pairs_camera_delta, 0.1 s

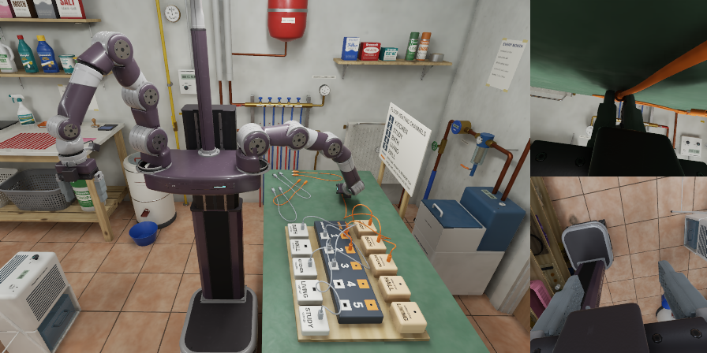R -557 63 919, -1 88 48, -100 -1 -1, 94. L 399 70 1546, -3 11 99, -100 0 -3, 11. Base. Camera 823, 1 -88 -48

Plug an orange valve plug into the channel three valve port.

R: position x=+0 y=+0 z=+0 | L: position x=+2 y=-29 z=-19 rotation rx=+0.1 ry=+0.7 rz=-0.3 grip=-11 | base forward=+0 left=+0 turn_left=+0.0
